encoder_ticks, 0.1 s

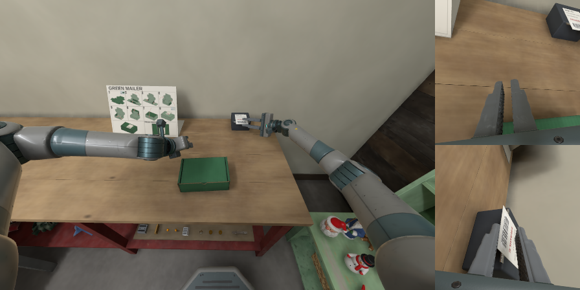R joints 58 32 -57 58 -55 34 -141, 889 -173 86, 62 74 -28, 42 -1 91, 26. L joints 87 46 -104 129 -151 63 111, 644 135 118, 71 -26 -66, 1 -93 38, 12. Torso joints 668. Base. Head 0 43. Camera 140 0 598, 73 0 -69, -1 -100 0
2705,2411,1401,2704,1418,2431,439,26,3043,2571,866,3512,328,2768,3313,12,668,0,0,2048,2044,2537

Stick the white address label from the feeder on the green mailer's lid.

2713,2415,1394,2710,1412,2428,455,26,3042,2571,866,3512,328,2767,3313,12,668,0,0,2048,2045,2537
